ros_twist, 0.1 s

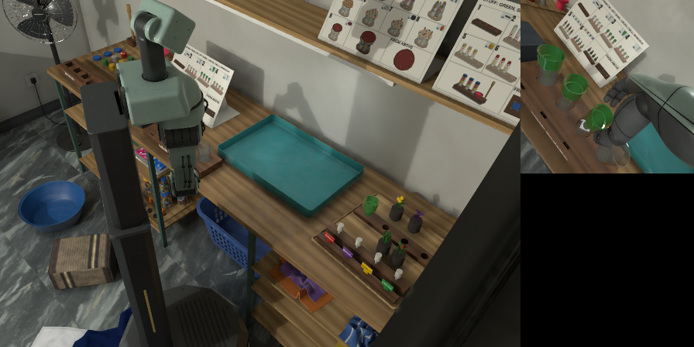R 217 545 163, 1 0 -100, 71 70 0, 69, tips 19 12 149, 31 100 150, 9 100 150, -13 48 78. Base. Camera -116 -1086 1400, 28 68 -68, 93 -36 3

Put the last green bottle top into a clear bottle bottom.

twist: {linear: {x: 0.140, y: -0.160, z: 0.027}, angular: {x: 0.02, y: 0.00, z: 0.09}}
gripper: {position: 0.071}
thumb: {thumb_x: 0.000, thumb_y: 0.000, thumb_z: 0.000}
index: {index_x: 0.000, index_y: 0.000, index_z: 0.000}
middle: {middle_x: 0.000, middle_y: 0.000, middle_z: 0.000}
ring: {ring_x: -0.001, ring_y: 0.000, ring_z: 0.013}
cmd_vel: {linear: {x: 0.000, y: 0.000}, angular: {z: 0.00}}
